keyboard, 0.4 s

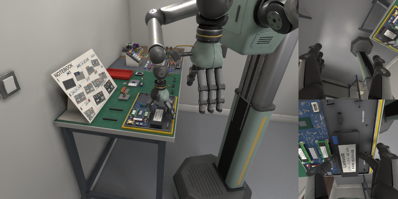R 53 574 811, -1 100 0, 98 1 -20, 51, tips 0 -36 144, 23 78 145, 0 33 146, -23 78 145. L 143 261 466, 0 100 0, -17 0 98, 126, tips 0 76 145, 23 -74 147, 0 -74 147, -23 -74 147. Base. Camera 620, 0 52 85, 100 0 0

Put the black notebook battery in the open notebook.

R> a2 f11 k3 x15
